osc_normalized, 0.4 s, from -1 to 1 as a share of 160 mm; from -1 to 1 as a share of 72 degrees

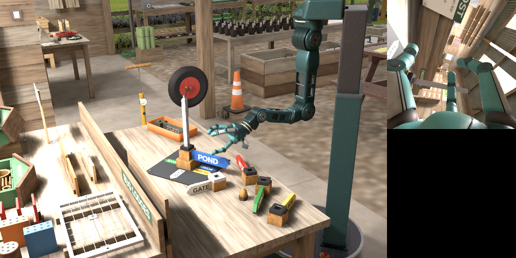R 424 354 205, 74 67 7, 4 -15 99, 65, tips 0 -80 153, 18 11 153, -19 11 153. Base. Camera -89 1878 892, 34 -86 -38, -94 -35 -5

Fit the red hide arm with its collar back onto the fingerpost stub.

[-0.437, 0.169, -0.036, -0.267, -0.304, 0.340, 0.11, 0.000, 0.000, 0.000, 0.000, 0.000, 0.000, 0.000, 0.000, 0.000, 0.000, 0.000, 0.000]
